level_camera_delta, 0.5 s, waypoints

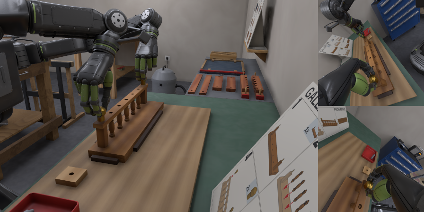R -146 239 606, 0 100 1, -38 1 -93, 19, tips 14 30 124, 23 64 125, 6 64 124, -10 42 56, -22 42 51. L -58 239 935, 1 100 0, 15 0 99, 19, tips 15 -30 124, 24 -64 125, 6 -64 124, -10 -42 56, -22 -42 51. Base. Camera 1243, 0 36 93, 100 0 0

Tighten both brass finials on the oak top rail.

R501500499499473500507t500495500i500504500m500504500r500500500l501499500 L500501500500475501507t500504500i500496501m500496501r500500500l501501501 B500500500
